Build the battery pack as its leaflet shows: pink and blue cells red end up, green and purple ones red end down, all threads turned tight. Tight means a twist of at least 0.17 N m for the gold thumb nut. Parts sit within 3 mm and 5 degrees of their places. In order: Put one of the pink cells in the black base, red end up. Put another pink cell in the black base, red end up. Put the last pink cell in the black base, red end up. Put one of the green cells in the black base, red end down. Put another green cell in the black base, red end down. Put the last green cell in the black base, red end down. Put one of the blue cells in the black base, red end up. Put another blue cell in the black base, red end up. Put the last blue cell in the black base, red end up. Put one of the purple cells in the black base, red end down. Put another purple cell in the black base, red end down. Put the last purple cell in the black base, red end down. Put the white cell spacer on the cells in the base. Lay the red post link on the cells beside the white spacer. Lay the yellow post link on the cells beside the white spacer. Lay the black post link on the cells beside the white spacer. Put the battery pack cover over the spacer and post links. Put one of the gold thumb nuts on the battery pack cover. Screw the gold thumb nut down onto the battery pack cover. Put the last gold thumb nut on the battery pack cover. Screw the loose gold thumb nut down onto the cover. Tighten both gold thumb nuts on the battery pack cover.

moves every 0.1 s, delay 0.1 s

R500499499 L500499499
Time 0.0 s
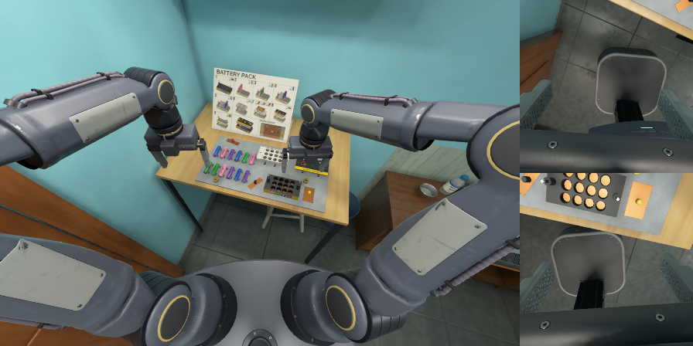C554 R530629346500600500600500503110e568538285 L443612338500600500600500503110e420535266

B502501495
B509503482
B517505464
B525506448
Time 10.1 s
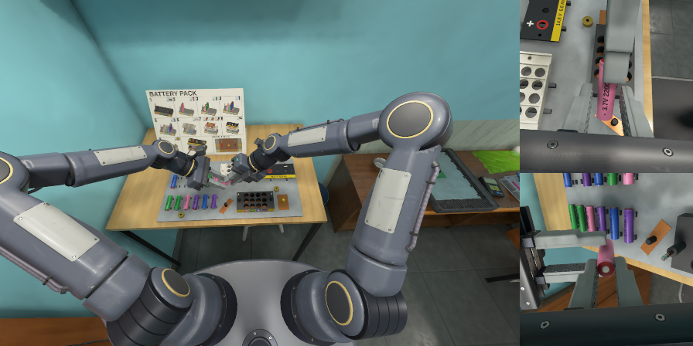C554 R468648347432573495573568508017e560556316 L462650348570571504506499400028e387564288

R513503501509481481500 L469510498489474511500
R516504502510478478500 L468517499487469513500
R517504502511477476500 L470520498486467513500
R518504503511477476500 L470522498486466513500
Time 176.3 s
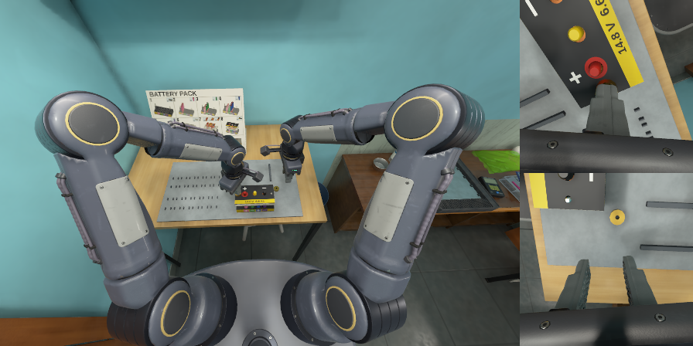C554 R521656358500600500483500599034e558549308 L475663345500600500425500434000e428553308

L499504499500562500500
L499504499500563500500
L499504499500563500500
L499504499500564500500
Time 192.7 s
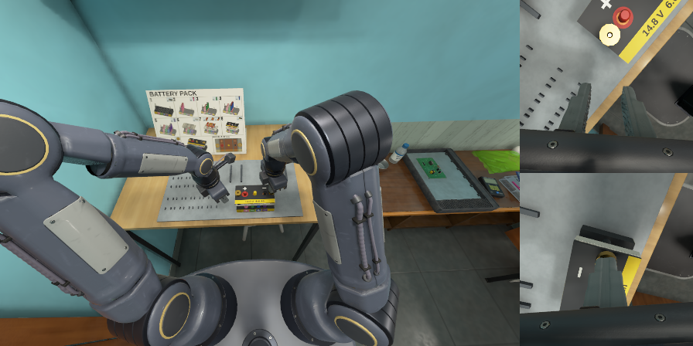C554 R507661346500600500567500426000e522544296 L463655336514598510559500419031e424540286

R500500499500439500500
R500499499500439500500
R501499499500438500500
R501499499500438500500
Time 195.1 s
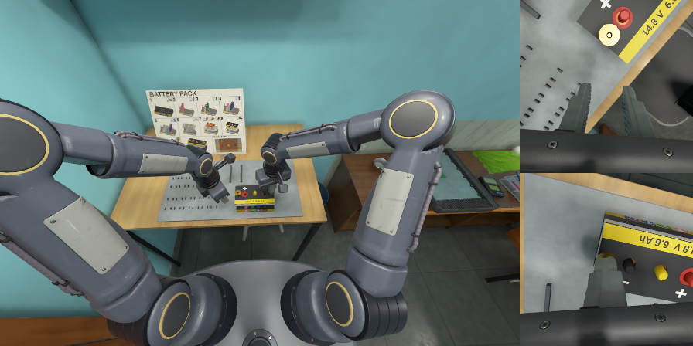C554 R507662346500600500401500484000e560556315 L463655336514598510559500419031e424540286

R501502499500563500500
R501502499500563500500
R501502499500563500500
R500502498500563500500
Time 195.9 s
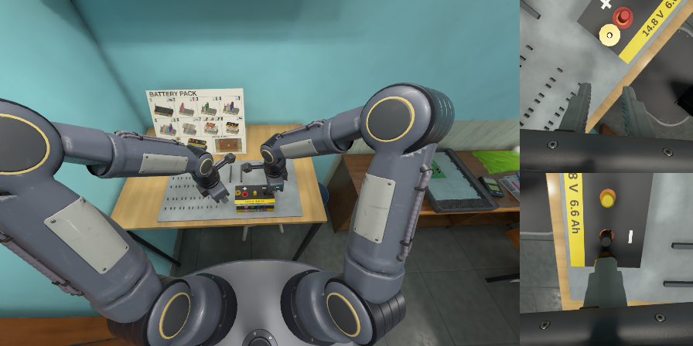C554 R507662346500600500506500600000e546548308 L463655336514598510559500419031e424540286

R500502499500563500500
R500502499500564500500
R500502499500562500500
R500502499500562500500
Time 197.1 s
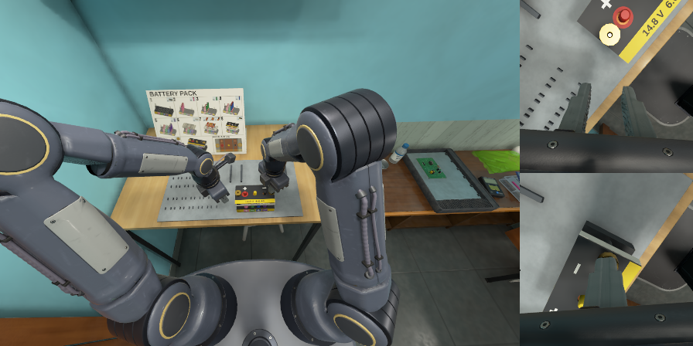C554 R507662346500600500538500408000e519545295 L463655336514598510559500419031e424540286

R501502498500563500500
R500502498500564500500
R500502499500564500500
R501502499500563500500
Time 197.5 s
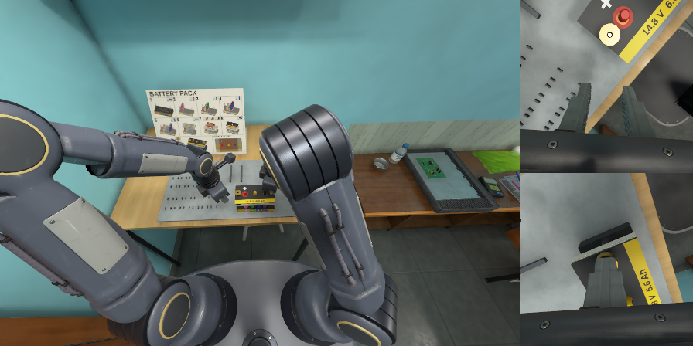C554 R507662346500600500451500413000e506548290 L463655336514598510559500419031e424540286

R501502499500558500500
R501502499500537500500
hold
R501502499500503500500
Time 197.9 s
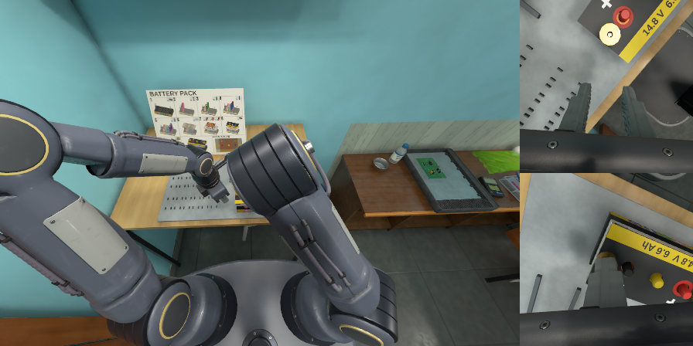C554 R507662346500600500413500451000e500551288 L463655336514598510559500419031e424540286

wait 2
R501499499
R501497499500497500500
R500496499500476500500
R500497499500453500500
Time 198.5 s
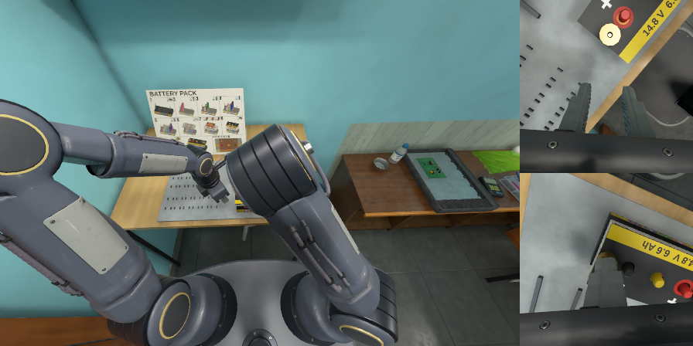C554 R507661346500600500420500440000e501550288 L463655336514598510559500419031e424540286

R500499499501441500500
R501499500501439500500
R501499499500438500500
R501499499499439500500
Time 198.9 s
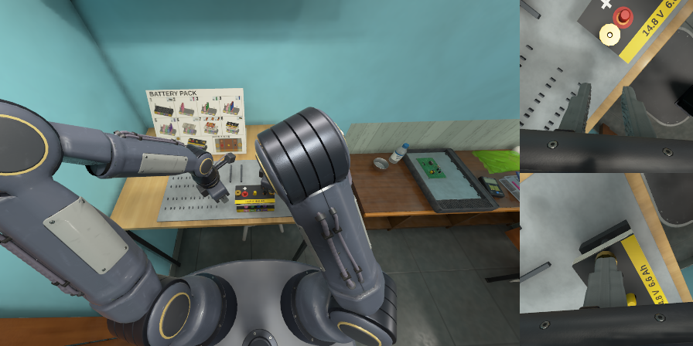C554 R507661346500600500495500400000e512546292 L463655336514598510559500419031e424540286

R500500499500439500500
R500499499500440500500
R501499499500439500500
R501499500500438500500
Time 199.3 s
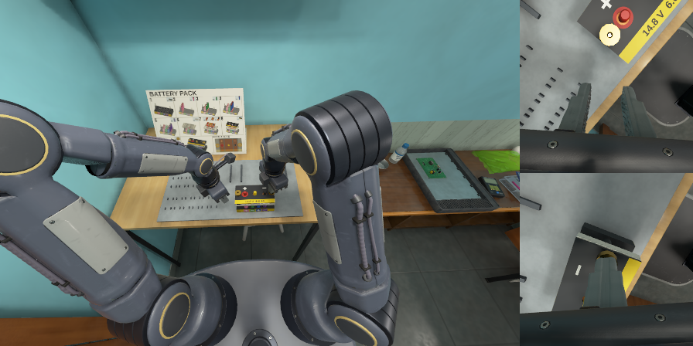C554 R507661346500600500567500425000e523544296 L463655336514598510559500419031e424540286

R501500499500438500500
R500500499500440500500
R500500499499439500500
R500499499499439500500
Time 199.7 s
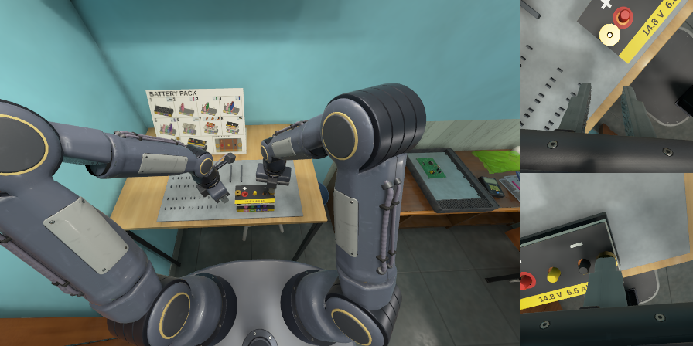C554 R507661346500600501600500506000e534544301 L463655336514598510559500419031e424540286

R501499499500439500500
R501499499501439500500
R500500499500438500500
R500500499500440500500
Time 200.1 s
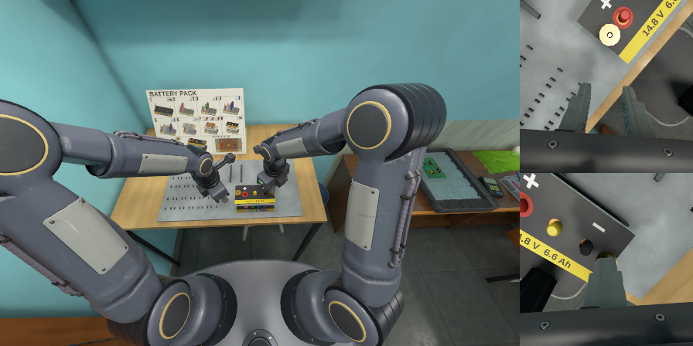C554 R507661346500600500548500588000e542546305 L463655336514598510559500419031e424540286

R500500499500439500500
R501499499500439500500
R500500499500439500500e514506508
R500500499500440500500
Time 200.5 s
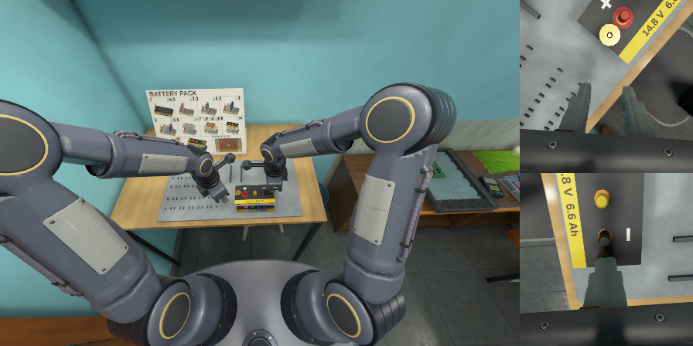C554 R507661346500600500461500592000e550549309 L463655336514598510559500419031e424540286

R500500499500440500500 L500500499
R501499499500438500500
R501499499500439500500
R500499499500439500500
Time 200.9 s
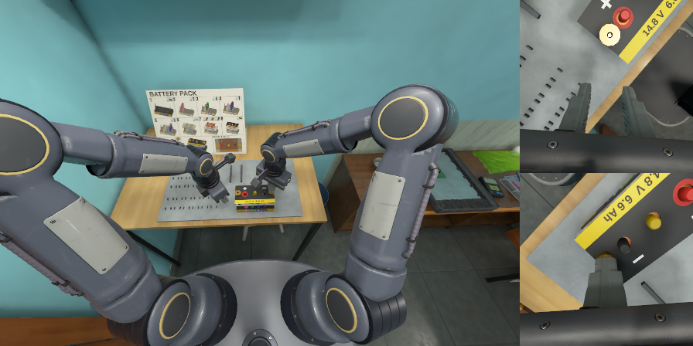C554 R507661346500600500404500527000e557552312 L463655336514598510559500419031e424540286

R500500499500440500500
R500500499500442500500
R500503499500464500500
R500505499500491501500
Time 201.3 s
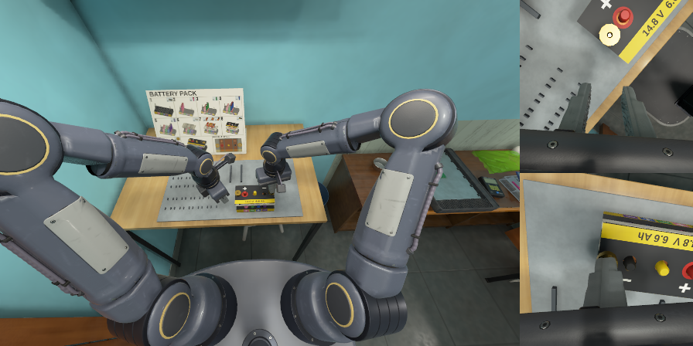C554 R507662346500600500410500456000e562557316 L463655336514598510559500419031e424540286

R500503499500523501500
R501502499500548500500
R500502499500560500500
R500502499500563500500
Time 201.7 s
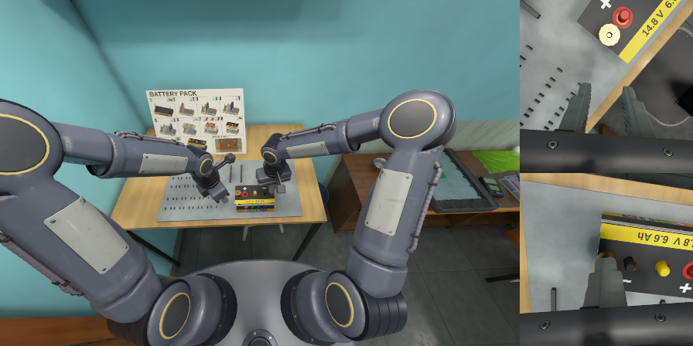C554 R507662346500600500400500495000e558554314 L463655336514598510559500419031e424540286

R500502499500562500500
R500502499500563500500
R500502499500564500500
R500502499500562500500
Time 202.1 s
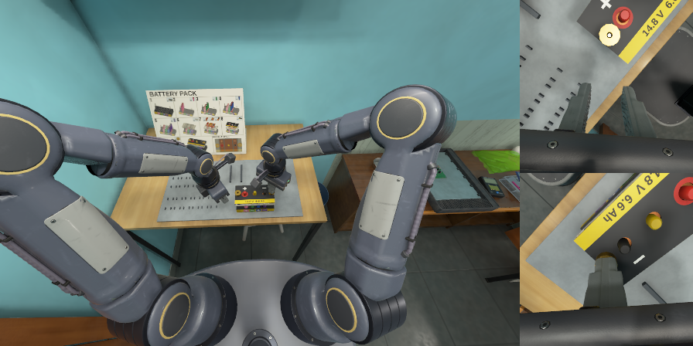C554 R507662346500600500434500575000e551550311 L463655336514598510559500419031e424540286

R500502499500563500500
R500502499500564500500
R500502499500563500500
R500502498500562500500
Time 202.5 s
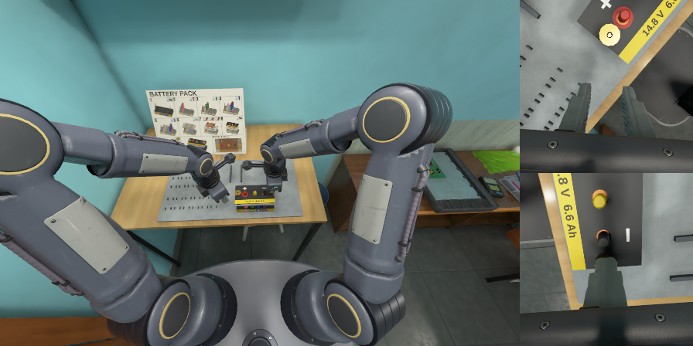C554 R507662346500600500527500596000e544547307 L463655336514598510559500419031e424540286

R500502499500564500500e475495490
R500502498500564500500
R500502498500562500500
R501502499500562500500
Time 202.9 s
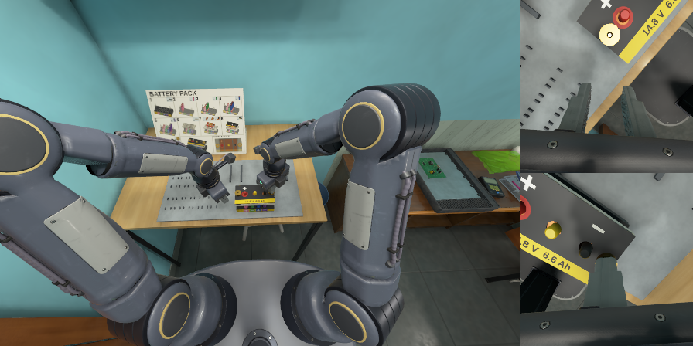C554 R507662346500600500592500539000e535545302 L463655336514598510559500419031e424540286

R501502499500564500500
R501502499500563500500
R501502499500562500500
R501502499500562500500
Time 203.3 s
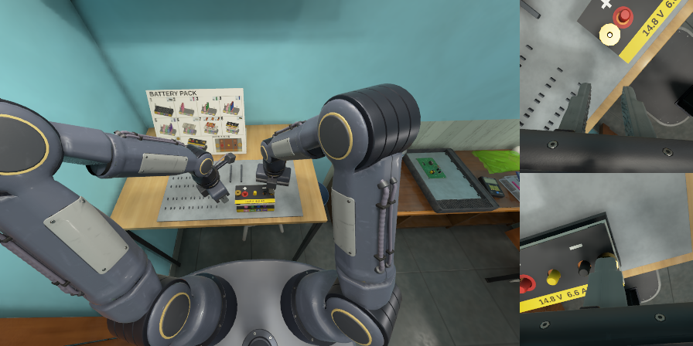C554 R507662346500600500592500462000e526544298 L463655336514598510559500419031e424540286

R501502498500564500500
R501502498500564500500
R500502498500563500500
R500502498500563500500
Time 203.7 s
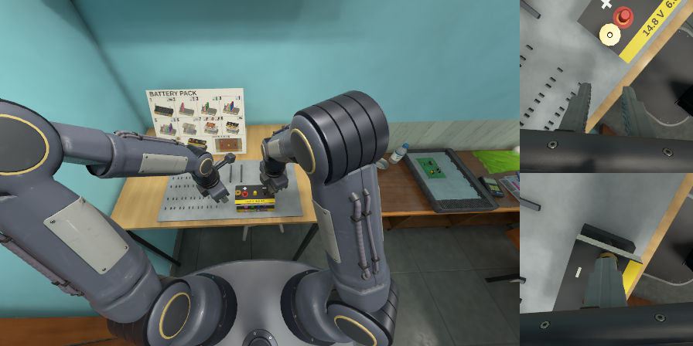C554 R507662346500600500517500401000e515546294 L463655336514598510559500419031e424540286

R500502499500563500500
R501502499500563500500
R501502499500562500500
R501502499500560500500
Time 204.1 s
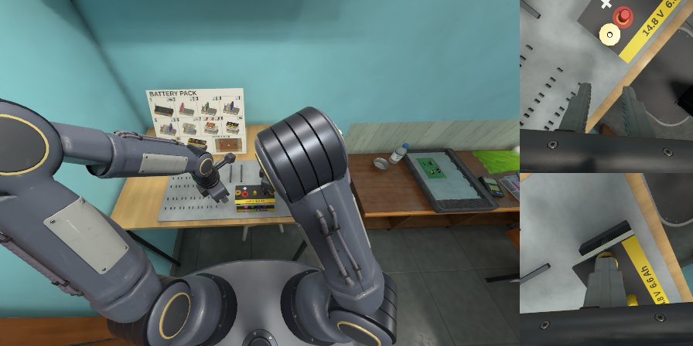C554 R507662346500600500442500418000e504549290 L463655336514598510559500419031e424540286

R500502499500539500500
hold
hold
hold
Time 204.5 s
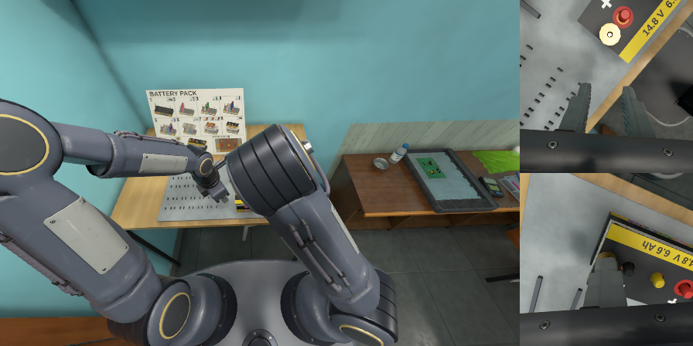C554 R507662346500600500413500451000e500551288 L463655336514598510559500419031e424540286

R501499499
R501497499500497500500
R500496499500478500500
R500497499500456500500
R501499499501445500500
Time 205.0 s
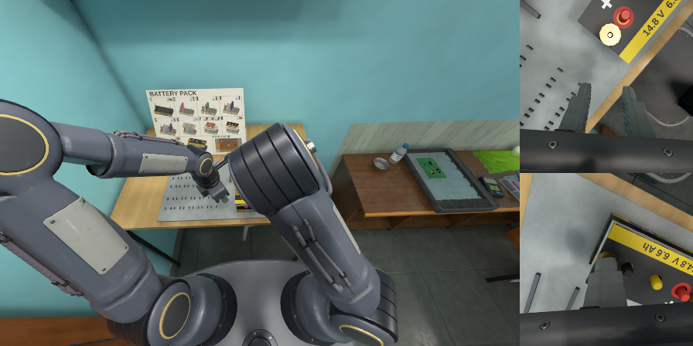C554 R507662346500600500433500426000e504549289 L463655336514598510559500419031e424540286

R501499500501443500500
R500499499500442500500
R500499499500441500500
R501500499500443500500
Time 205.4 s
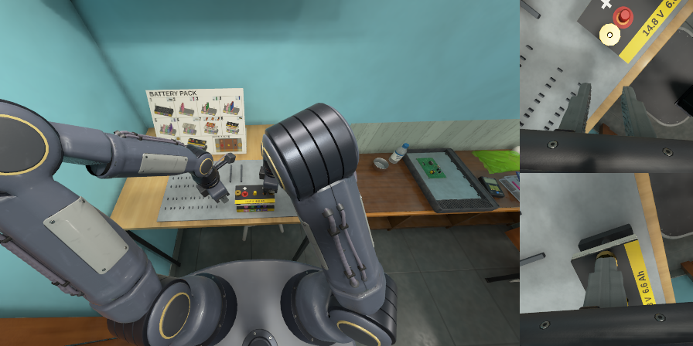C554 R507661346500600500511500401000e515545293 L463655336514598510559500419031e424540286

R501500499500443500500e521496511
R500499499499443500500
R500499499499442500500
R501499499500443500500
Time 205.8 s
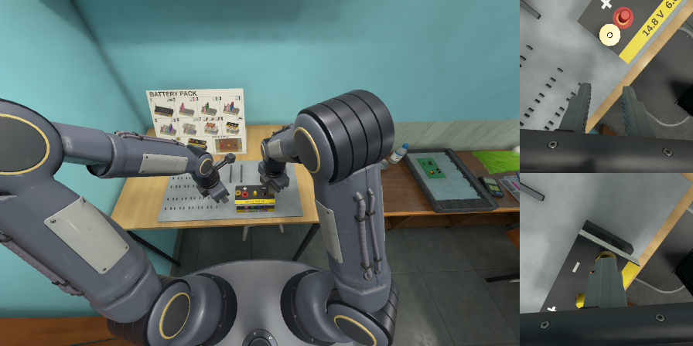C554 R507662346500600500582500442000e524544297 L463655336514598510559500419031e424540286

R501500499500442500500
R500500499500443500500
R500500500500442500500
R501499499500442500500
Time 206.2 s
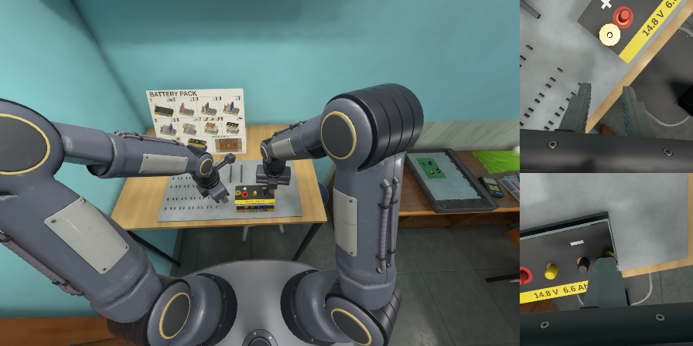C554 R507662346500600500599500512000e533544301 L463655336514598510559500419031e424540286

R501499499500441500500
R500499499500443500500
R500499499500444500500
R500500499500443500500
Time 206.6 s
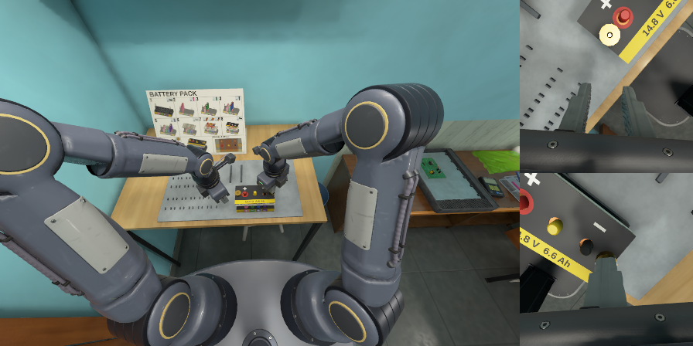C554 R507662346500600500556500583000e542546305 L463655336514598510559500419031e424540286

R501500499500443500500
R501500499500442500500
R500499499500442500500
R500500499500442500500e514507507
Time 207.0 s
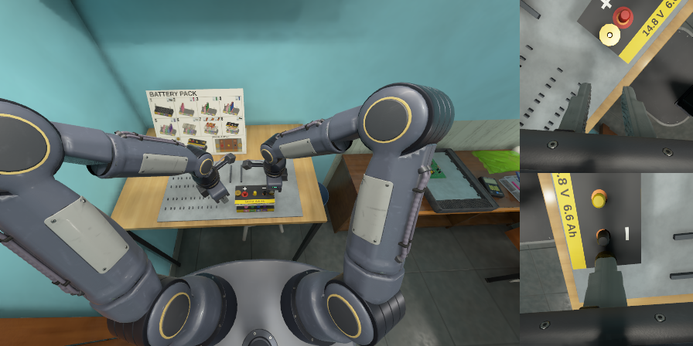C554 R507662346500600500466500594000e550549309 L463655336514598510559500419031e424540286

R500500499500442500500
R500500499500441500500
R500499499500442500500
R501499499500442500500
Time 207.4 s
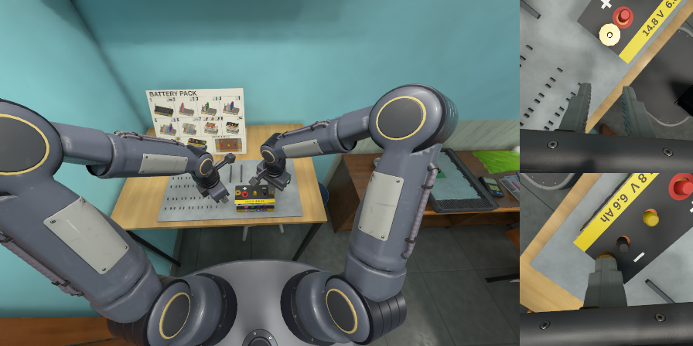C554 R507662346500600500407500536000e556552312 L463655336514598510559500419031e424540286

R500499499500443500500
R500500499500443500500
R500500499500445500500
R500502499500466500500
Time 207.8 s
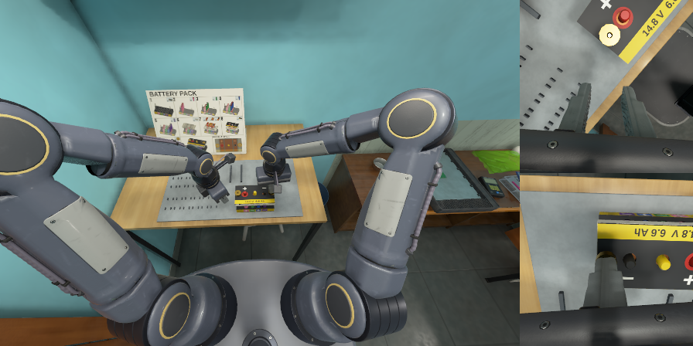C554 R507662346500600500407500464000e562556315 L463655336514598510559500419031e424540286

R500505499500491500500
R500504499500522500500
R501502499500546501500
R501503499500557500500
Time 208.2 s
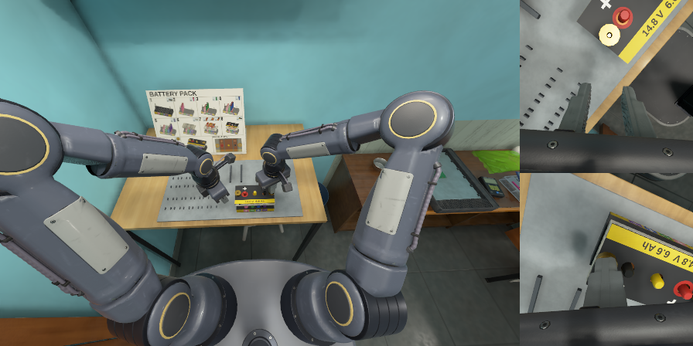C554 R507663346500600500406500465000e560556315 L463655336514598510559500419031e424540286

R501503499500560500500
R501503499500560500500
R501503499500560500500
R501503499500561500500
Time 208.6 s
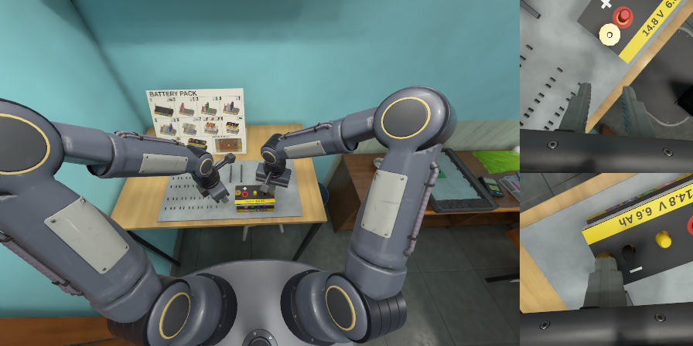C554 R507663346500600500412500547000e554552312 L463655336514598510559500419031e424540287

R500503499500560500500
R500503499500560500500
R500503499500560500500
R500503499500561500500e477493491
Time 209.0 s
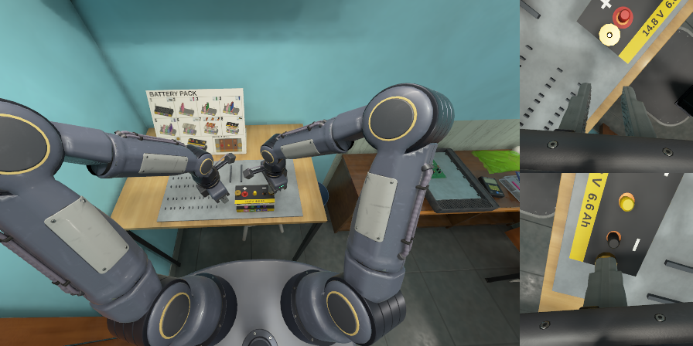C554 R507663346500600500489500599000e547548309 L463655336514598510559500419031e424540287

R500503499500560500500
R500503499500561500500
R500503498500559500500
R500503499500561500500
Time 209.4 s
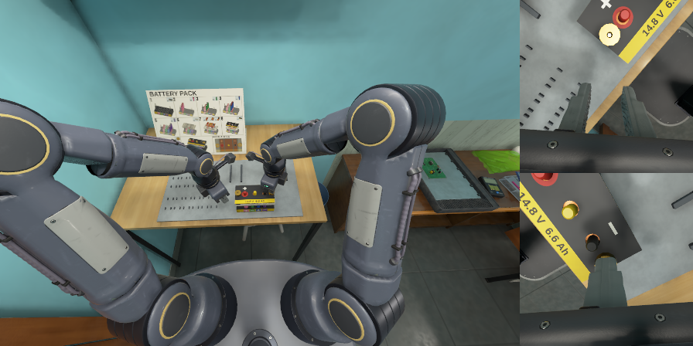C554 R507663346500600500559500580000e539546305 L463655336514598510559500419031e424540286

R500503499500561500500
R500503499500560500500
R501503499500559500500
R501504499500559500500
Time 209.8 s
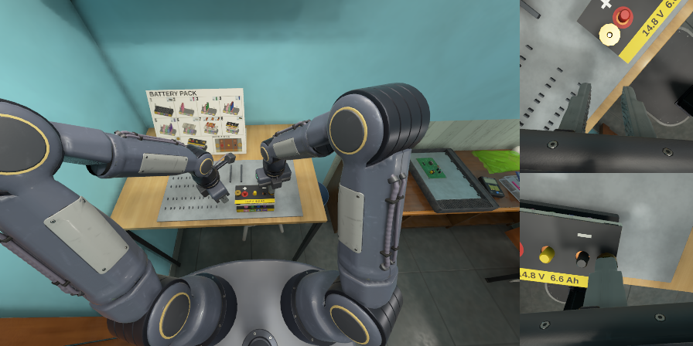C554 R507663346500600500600500507000e530544301 L463655336514598510559500419031e424540286

R501504498500560500500
R501504498500561500500
R500504498500559500500
R500504498500561500500
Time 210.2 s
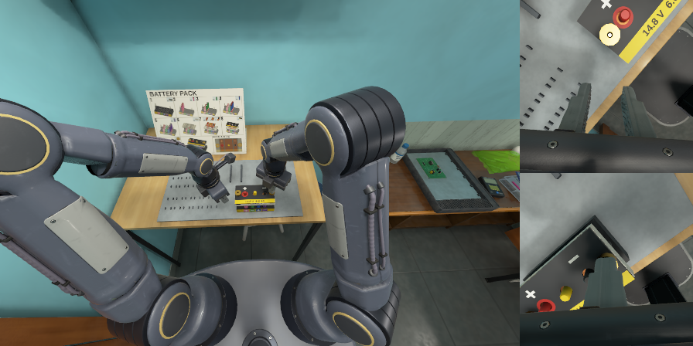C554 R507663346500600500571500430000e521545297 L463655336514598510559500419031e424540286

R500504499500561500500
R500504499500560500500
R500504499500560500500
R500504499500560500500
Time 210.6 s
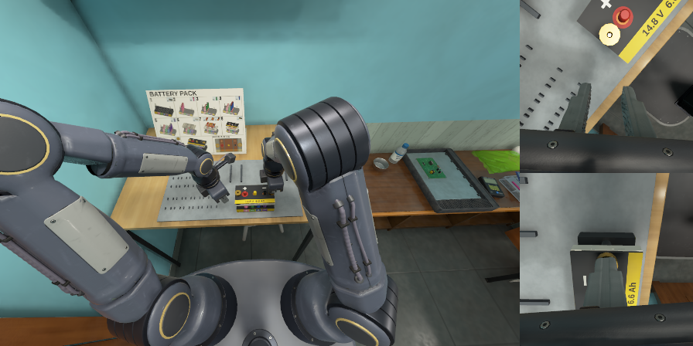C554 R507663346500600500492500400000e510547293 L463655336514598510559500419031e424540287

R500504499500559500500
R500504499500559500500e469515491
R500504499500556500500
R500504499500537500500
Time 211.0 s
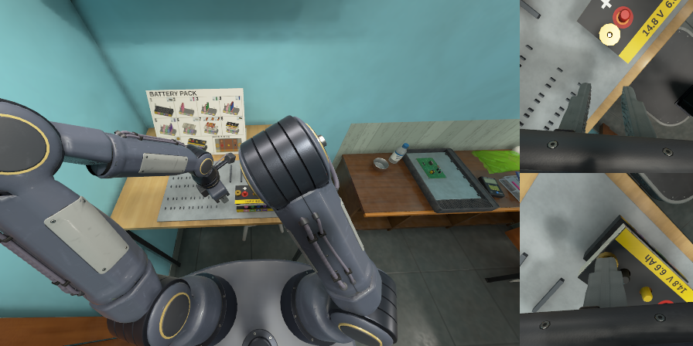C554 R507663346500600500415500448000e499552288 L463655336514598510559500419031e424540287

R500504499500514500500
hold
hold
R500499499500501500500
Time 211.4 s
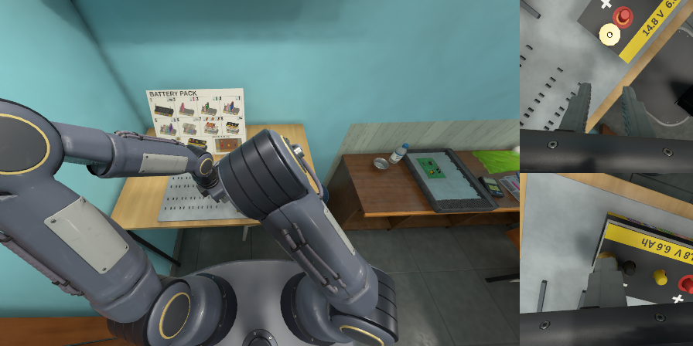C554 R507663346500600500409500458000e497553288 L463655336514598510559500419031e424540287

R500495499500500500531
R500494500501491500500
R500496499501480500500
R501499499500465500500
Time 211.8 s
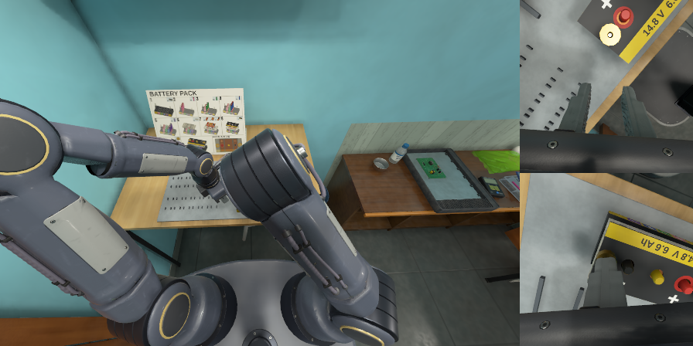C554 R507661346500600500419501441012e499551287 L463655336514598510559500419031e424540286

R501499499500452500500
R501499500500446500500
R500499499500443500500
R500500499500443500500
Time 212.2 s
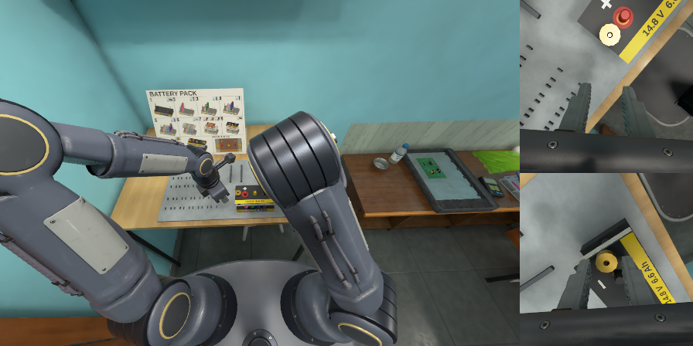C554 R507661346500600500475500403031e509547291 L463655336514598510559500419031e424540286

R501500499500444500500
R501499499500443500500
R500499499500444500500
R500499499500443500500
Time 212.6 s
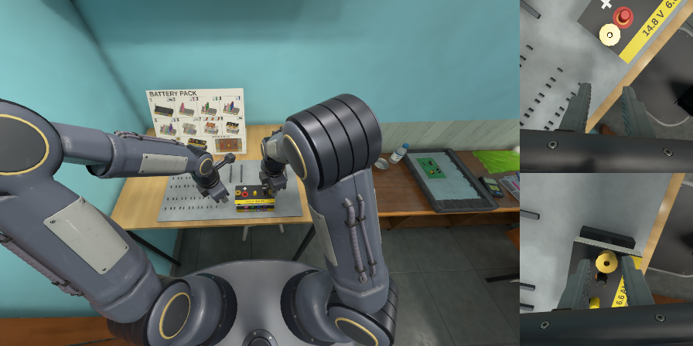C554 R507661346500600501555500417031e519544295 L463655336514598510559500419031e424540286

R501500499499444500500
R501500499499443500500
R500500499500443500500
R500499499500444500500
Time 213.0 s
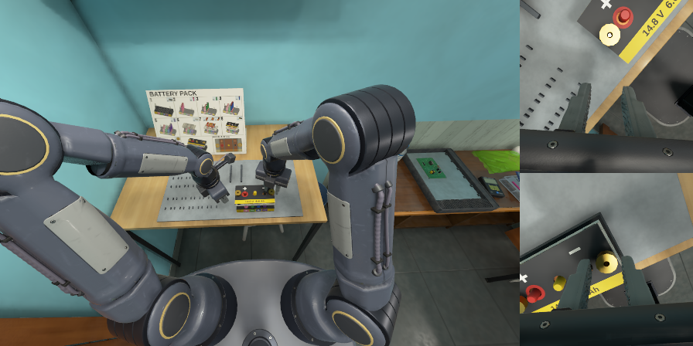C554 R507661346500600500599500484031e529544299 L463655336514598510559500419031e424540286

R500499499500443500500 L501498500
R501499500501444501500 L504493502
R501500500501445503500 L509491505
R500500499501444505500 L519504512
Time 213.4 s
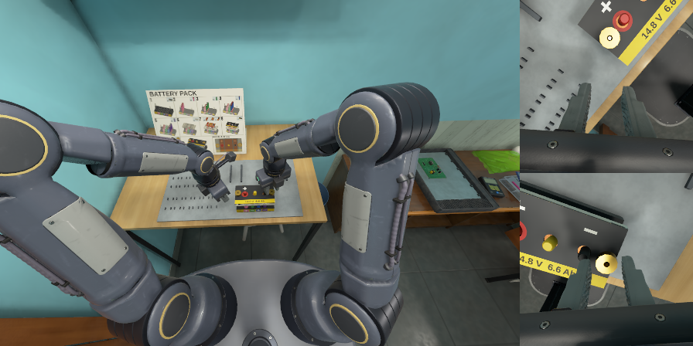C554 R507661346498600501578501562031e539545303 L465653337514598511559500419031e425540286

R500500499501444506500 L526519518
R500500500501444506500 L525523518
R500500500501445506500e526509511 L517516512
R500499498502445507500 L509511505
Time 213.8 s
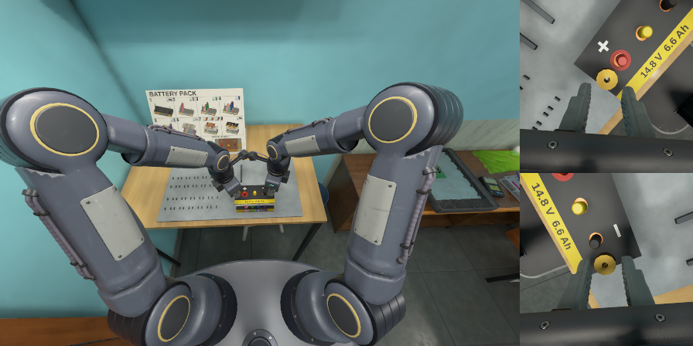C554 R506661346490599497508504600031e551548308 L474661344514599510559500419031e432544298

R500500498501447507500 L503508501
R501501499501456505500 L500507499
R501502499501468504500 L499507499
R500506498501481502500
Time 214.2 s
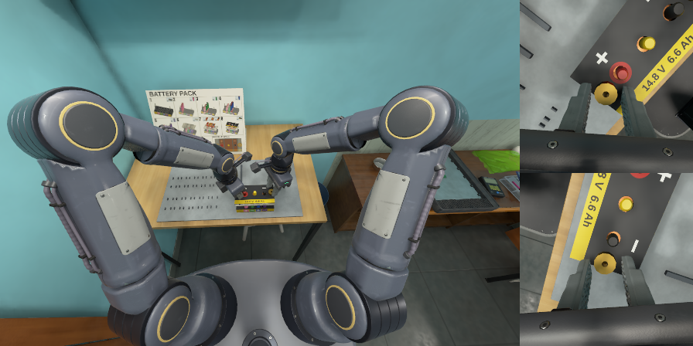C554 R507662346486599490446501584031e559553312 L475664344514598510559500419031e434546301

R500509499500492501496 L500501499500499500496
R499507499500499500500
L500499499500500500500
L500499499
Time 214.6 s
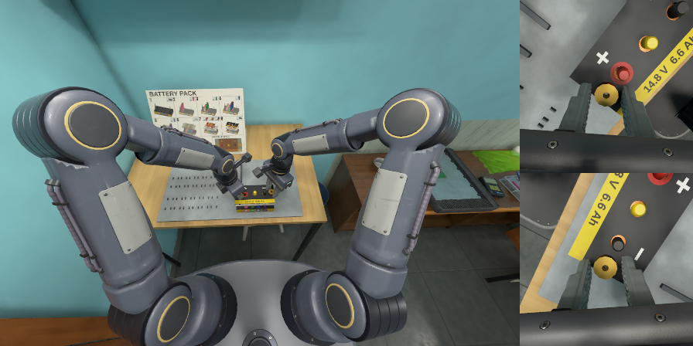C554 R506665346486598490441500580031e559555314 L475665344514599510559500420027e434546301

L500499499500500500496
R501499499500500500496
L500500499500500500496
R500499500500500500496
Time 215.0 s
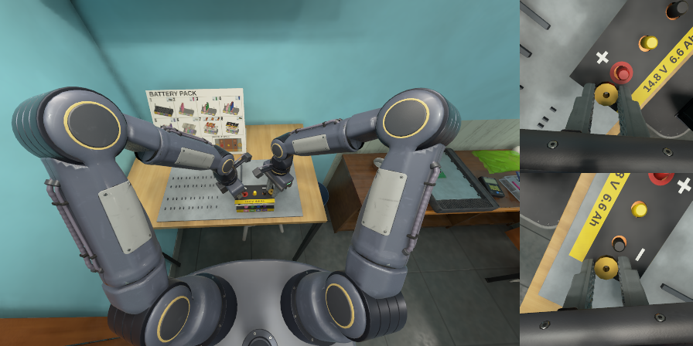C554 R507665346486598490441500580024e559555314 L475665344514599510559500420022e434546301

hold
hold
L500500499500500500496
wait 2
R500499500501517500500 L501500499500517500500
R500499500501533500500 L501500499500533500500
R500499500500540500500 L500500499500540500500
